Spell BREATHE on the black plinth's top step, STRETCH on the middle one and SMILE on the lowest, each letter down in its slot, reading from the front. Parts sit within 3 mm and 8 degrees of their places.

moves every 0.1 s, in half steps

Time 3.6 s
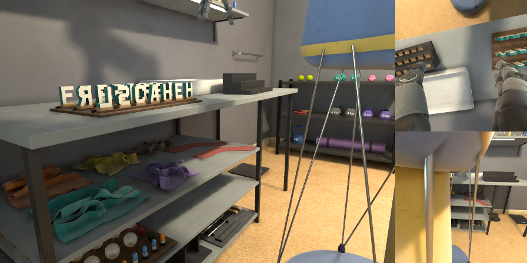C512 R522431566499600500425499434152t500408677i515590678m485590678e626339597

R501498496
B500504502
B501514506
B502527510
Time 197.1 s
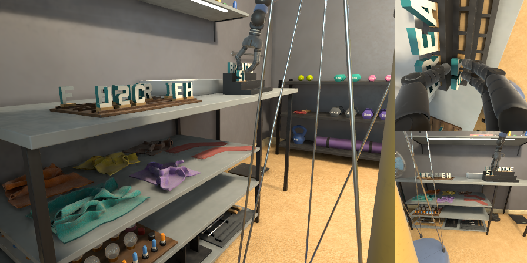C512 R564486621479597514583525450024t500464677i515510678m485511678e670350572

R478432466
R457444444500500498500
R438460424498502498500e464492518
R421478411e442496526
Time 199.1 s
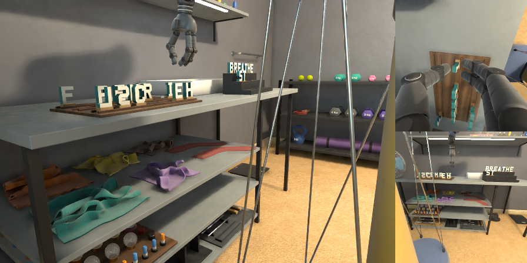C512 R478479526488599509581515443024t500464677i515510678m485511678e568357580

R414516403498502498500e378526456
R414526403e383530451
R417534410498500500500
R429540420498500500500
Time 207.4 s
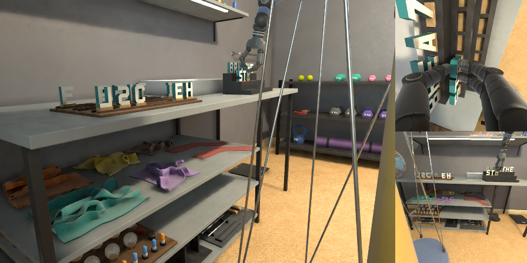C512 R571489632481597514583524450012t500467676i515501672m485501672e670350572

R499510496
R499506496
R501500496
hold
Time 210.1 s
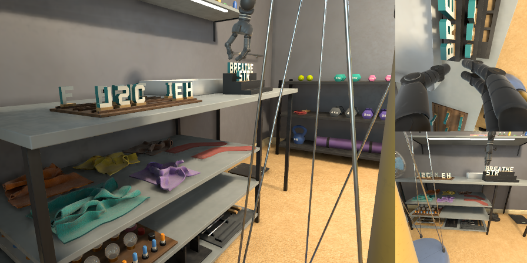C512 R546472603482597514583523449024t500464676i515511678m485510678e663346575

R411502397
R411502397498502500500e415510530
R412504399498502500500e407504530
R410504399498502498500
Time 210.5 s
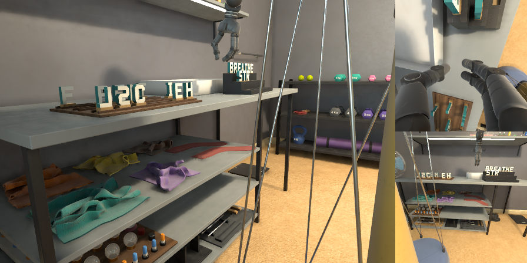C512 R528474581483598513582521447024t500464676i515511678m485510678e644348582

R412504399496502497500
R412502399
R412506399e382512513
R411504397498500498500
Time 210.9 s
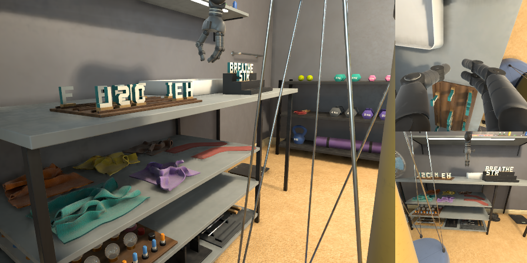C512 R511475562485598512582519446024t500464676i515511678m485510678e618350586

R410502399498502498500
R413504397496502497500e370518497
R412500399e374512492
R410498399498502500500e369514483
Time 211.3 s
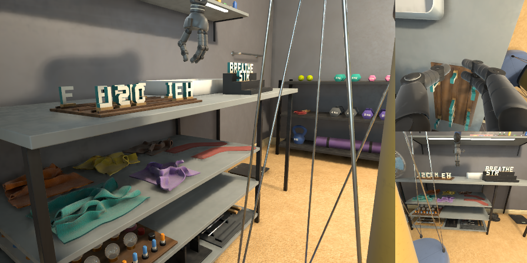C512 R490476538487599510582517445024t500464676i515511678m485510678e589353585

R412498399498502498500e368512476
R413500397e370518469
R410502399498502500500e373516461
R412504399498502500500
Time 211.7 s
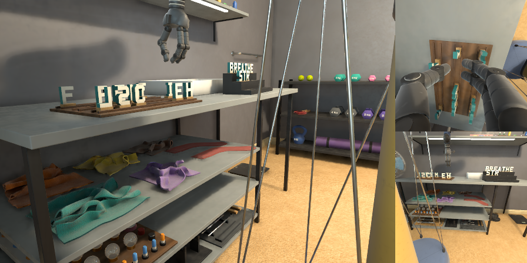C512 R471477516488599509581515443024t500464676i515511678m485510678e559356578

R412504399
R414508399498500500500
R412516399498502500500e386522435
R414522401
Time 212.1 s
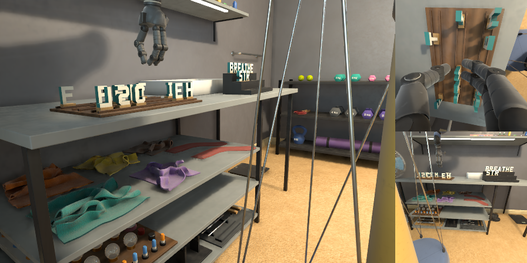C512 R453480494489599508580513442024t500464676i515511678m485510678e533360564

R414530401500500500500
R421538407e406532422
R431544419500500500500e412504425
R444542437e432504437
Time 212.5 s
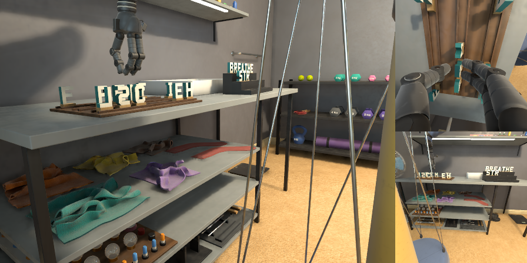C512 R437489475491599508580512442024t500464676i515511678m485510678e511364546

R465536459e462514461
R484530477
R496514491
hold
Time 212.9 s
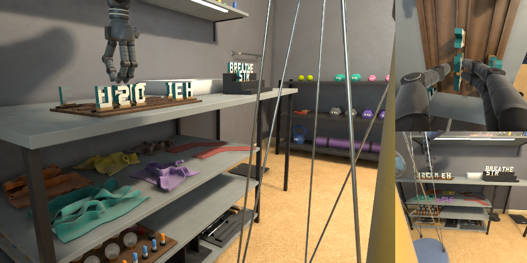C512 R433494471490599508580512442024t500464676i515511678m485510678e505367540

R500498498
hold
hold
R500498498
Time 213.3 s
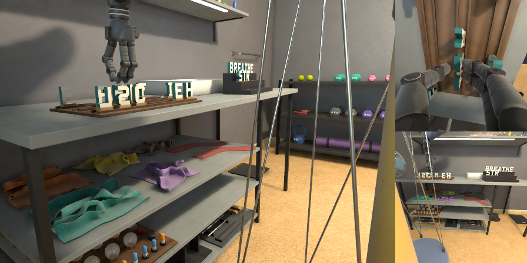C512 R433494471490599508580513442024t500464676i515511678m485510678e505367540

hold
R502498498
hold
hold
hold
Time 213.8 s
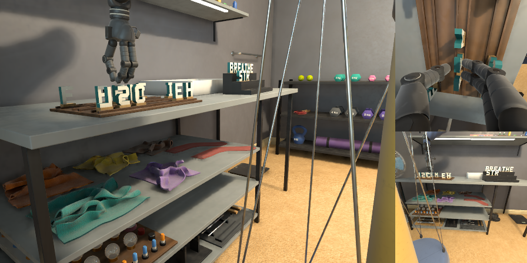C512 R433494471490599508580513442024t500464676i515511678m485510678e506367540

R503504496
R505510497
R503516496
R500520498
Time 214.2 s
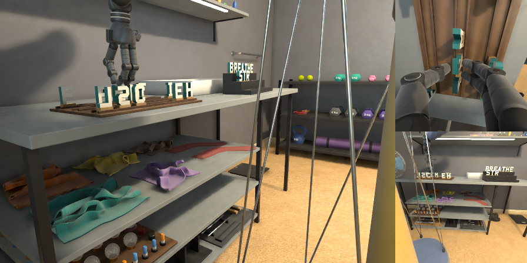C512 R434497471490599508580513442024t500464676i515511678m485510678e506369540

R501522496
R501518496
R500510498
R500502498
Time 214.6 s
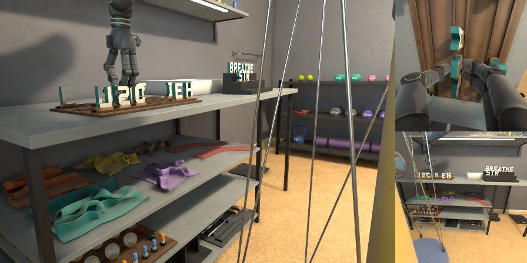C512 R434501471490599508580513442024t500464676i515511678m485510678e506371539

hold
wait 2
Rt500504500i500494497m500494497
hold
Ri500494497m500494497
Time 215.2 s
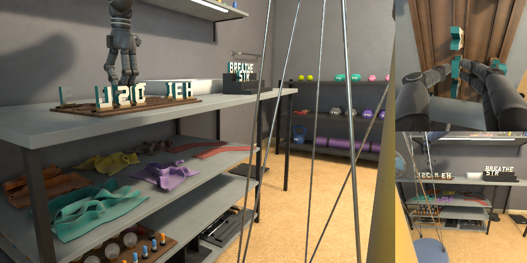C512 R434501471490599508580513442016t500467676i515506676m485506675e506371539

Ri500496498m500495498
Ri500497498m500496498
Rt500501501i500496498m500496498
Rt500502501i500496498m500496498
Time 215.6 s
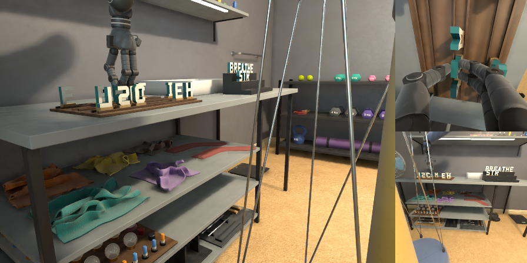C512 R434501471490599508580513442014t500467677i515503674m485502674e506371539

Rt500504500i500495497m500496497
Rt500506499
Rt500506498i500495497
Rt500505498m500496497
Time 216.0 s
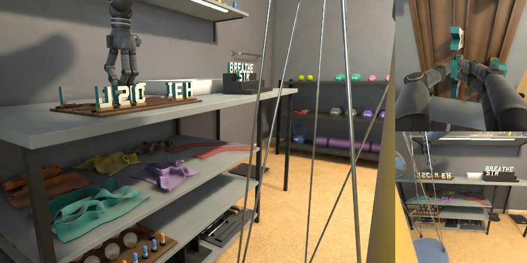C512 R434501471490599508580513442012t500467677i515501673m485502672e506371539

hold
hold
hold
R500496498
R500482498
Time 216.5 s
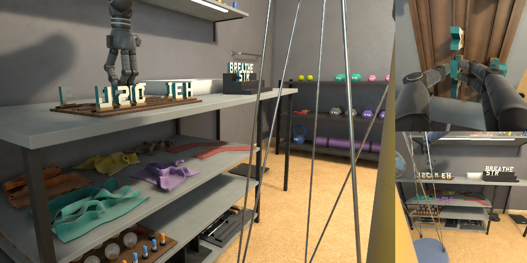C512 R434501471490599508580513442012t500467677i515501672m485501672e506371539

R500464498
R504436501
R507412505
R517410517e517440529
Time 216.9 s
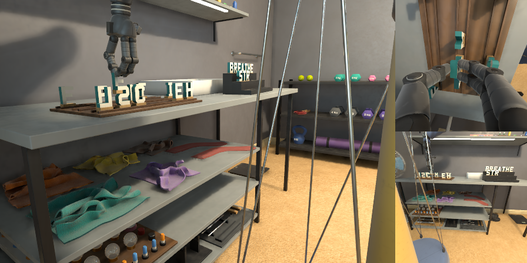C512 R435489472489599508580513442012t500467677i515501672m485501671e507364542

R527422529e522422534
R548446551e539420546
R565462570500500500500e564442560
R578476585e590466575
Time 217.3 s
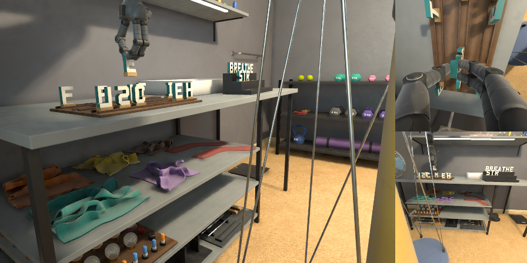C512 R444476483489599508580514442012t500467677i515501672m485501671e516348553

R585480592
R588482597500498500500
R589484595
R582486588e611482561
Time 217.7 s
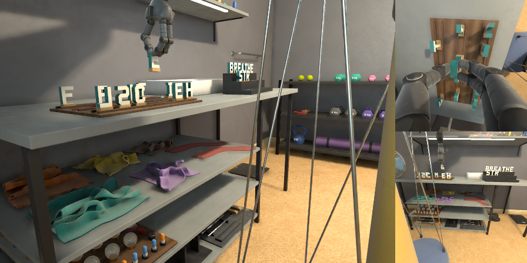C512 R462473504488599508581514443012t500467677i515501672m485501671e540344570

R575486582502500500500e612494553
R576486585e623504550
R584486588502498500500e632500546
R586484597e637490539
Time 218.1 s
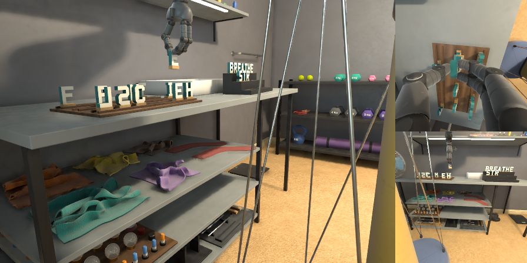C512 R479470524487599509581516444012t500467677i515501672m485501671e566343580

R588486597
R588486597502500500500
R588484597502498502500e645490516
R587486595e641490507
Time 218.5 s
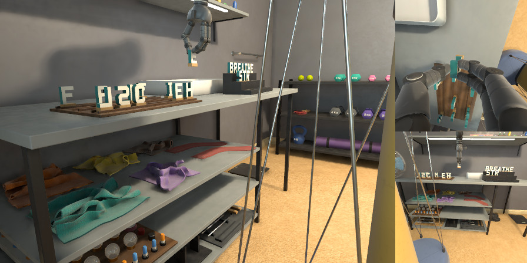C512 R498467547485599509581517445012t500467677i515501672m485501671e597340586

R586486597502500500500e640496499
R588486597502500500500e636496492
R588486599502498500500e633496485
R588490597502498502500e627508480
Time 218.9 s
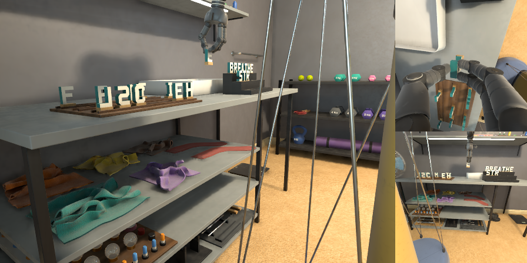C512 R516465568485598509582518446012t500467677i515501672m485501671e626339585

R586486599e620500475
R586490597502500500500e609506473
R586490599504500501500e601508469
R588488599e591506470
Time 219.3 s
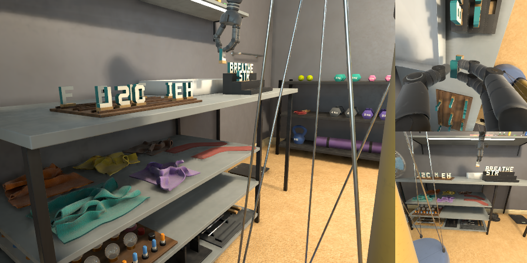C512 R535463591483598510582520446012t500467677i515501672m485501671e650339580

R586494597502498500500e583510468
R586492599502498502500e570506470
R586494599e562506472
R588498597e551510477
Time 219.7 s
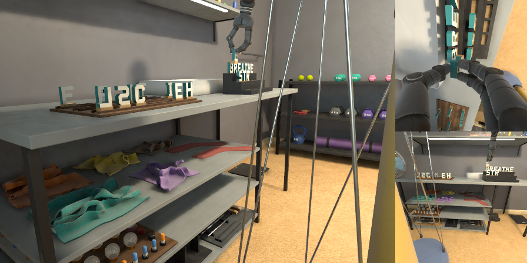C512 R551463611481598510582521447012t500467677i515501672m485501671e666341574

R586502599504500501500e540508479
R582510596e529506487
R581518592502500500500
R568530575502498500500
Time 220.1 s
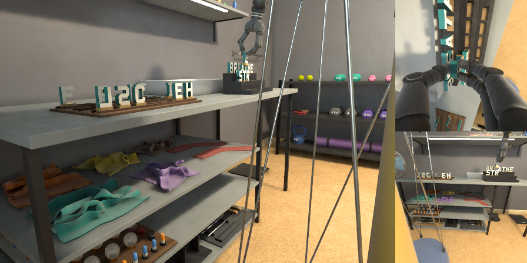C512 R571465635481597511582522448012t500467677i515501672m485501671e673342570

R547544553
R525558529
R509570508
R499566496
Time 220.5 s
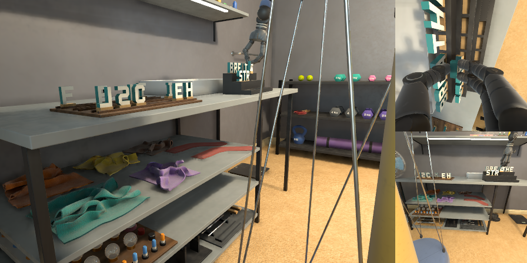C512 R578476644480597511583522449012t500467677i515501672m485501671e670345572

R497546491
R497524491
R499506494502500502500
hold
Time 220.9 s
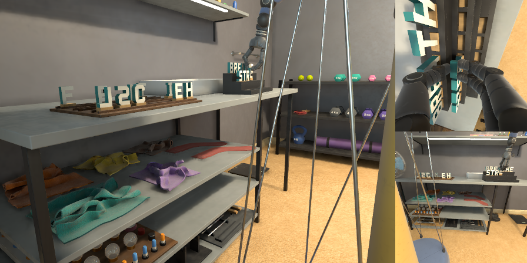C512 R578486643480597511583523449012t500467677i515501672m485501671e669347573

hold
hold
hold
hold
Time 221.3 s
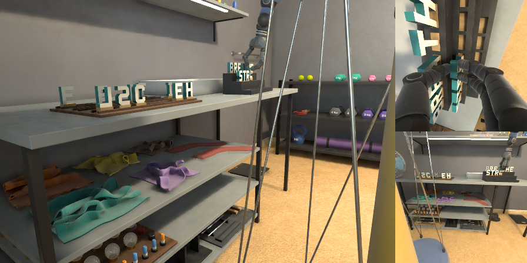C512 R577486643480597512583523449012t500467677i515501672m485501671e669347572

R499494496
R499494496
hold
hold
R502498498504500499500
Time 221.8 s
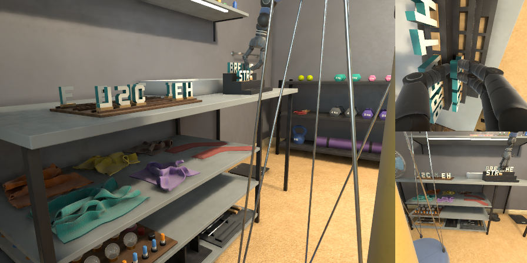C512 R577485643480597512583523449012t500467677i515501672m485501671e669347572

R504498499507500497500e493496505
R505500497
R501500496502498500500
R501506496
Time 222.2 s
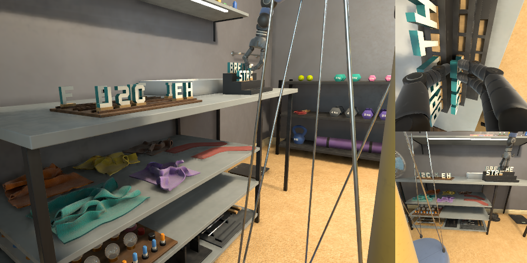C512 R578486644481597514583524450012t500467677i515501672m485501671e669346572

R501508496
R501510496
R501512496
hold
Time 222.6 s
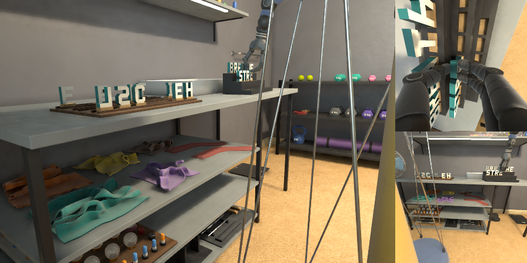C512 R578489644480597514583524450012t500467677i515501672m485501671e668347573

hold
hold
hold
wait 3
Rt500494500i500506503m500506503
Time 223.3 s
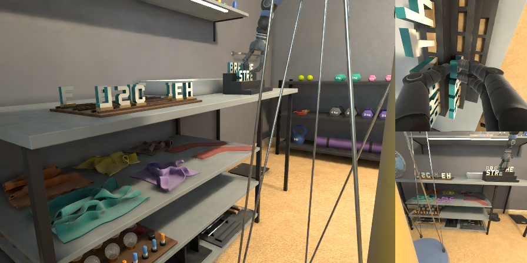C512 R578489643480597515583524450012t500467677i515501672m485501671e668347573

hold
Ri500506503m500506503
Ri500504502
Rt500502500m500502502
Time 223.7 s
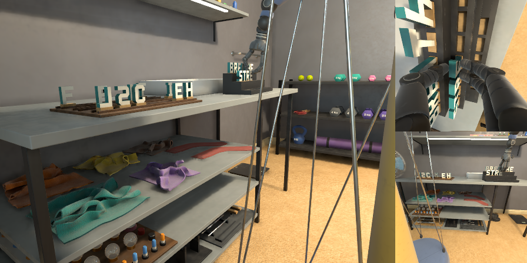C512 R578489643480597515583524450024t500461677i515507676m485507674e668347573

Ri500502502
hold
Ri500502501m500501501
Rt500501500i500501501
Rm500501502
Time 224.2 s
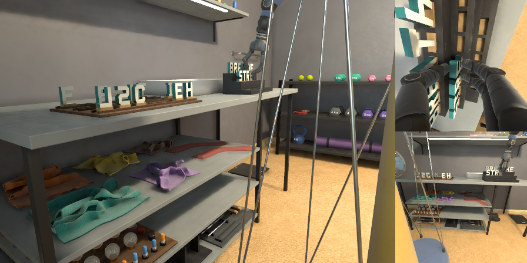C512 R578489643480597515583524450024t500463677i515510678m485509677e668347573

Rm500501502
Rm500501501
R501494496
R501478496
R497458493
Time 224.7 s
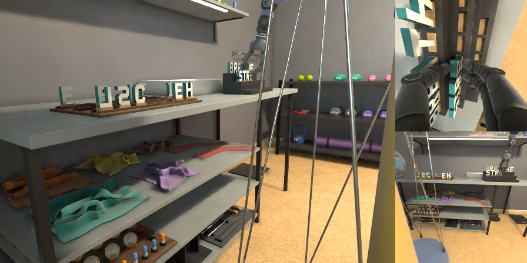C512 R578488643480597515583524450024t500464677i515510678m485510678e669347572

R486438485
R472426475
R451432457498502498500
R429448441
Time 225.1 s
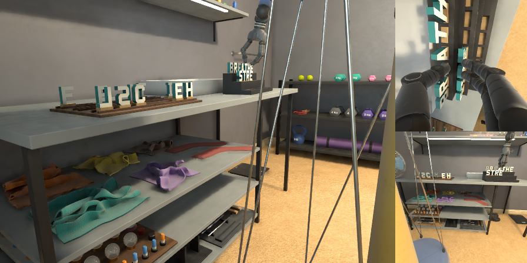C512 R572474638480597515583524450024t500464677i515510678m485510678e672345571

R409468427498502498500e457486525
R401480417498502498500e442488526
R396484412e434492531
R398490409496500497500e425492531
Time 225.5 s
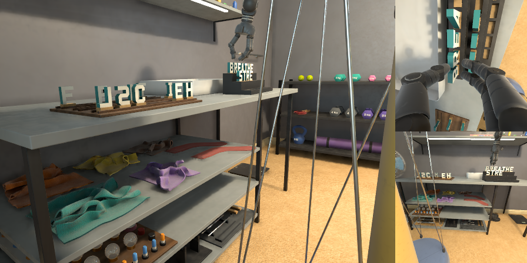C512 R552470621482597514583523448024t500464677i515510678m485510678e661342576

R398490411496502497500
R400492411
R398494411496502499500
R398496413e397496528
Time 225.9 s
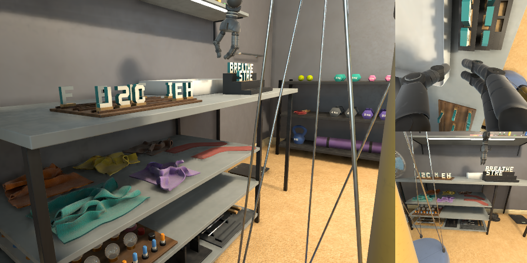C512 R530469602484598513582520447024t500464677i515510678m485510678e643341582

R400502413496502497500
R400506413
R400514413498502498500
R402522413e378514513
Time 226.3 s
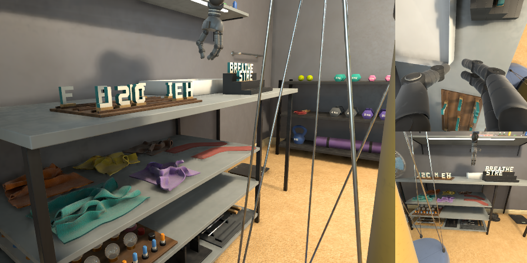C512 R509471583486598511582518445024t500464677i515510678m485510678e618341586

R399520415498502500500e377510506
R398518413496502499500
R398516411
R400516413498502500500
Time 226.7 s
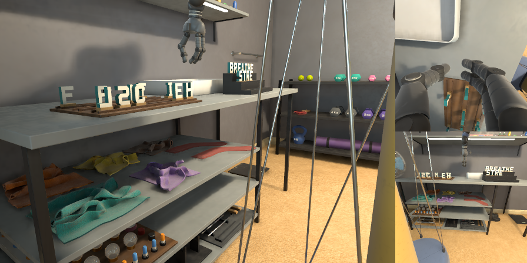C512 R487476564487599509581516444024t500464677i515510678m485510678e591344586

R402518413498502498500e374522479
R400518413e375520474
R398520413498500500500e380522468
R402524413498502500500
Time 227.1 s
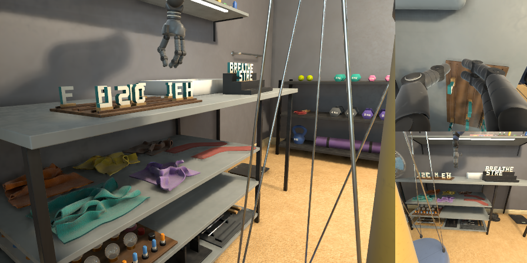C512 R466481546489599508581513443024t500464677i515510678m485510678e563349579

R403526416
R409532419
R423536431500500500500e409538453
R443538445e432532461
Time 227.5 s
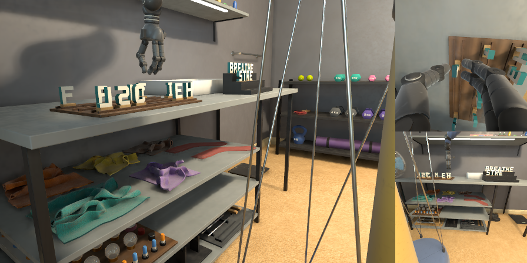C512 R447488529490599507580512442024t500464677i515510678m485510678e540356569

R465532467
R485522483
R497510493
R501502496
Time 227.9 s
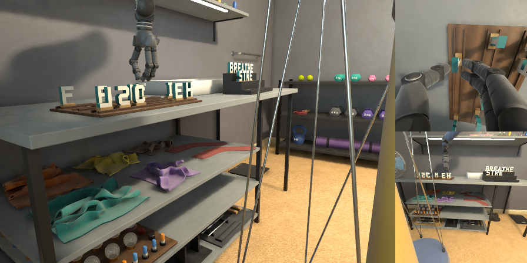C512 R442494524490599507580512442024t500464677i515510678m485510678e534360565

hold
hold
R496502499
R494508499
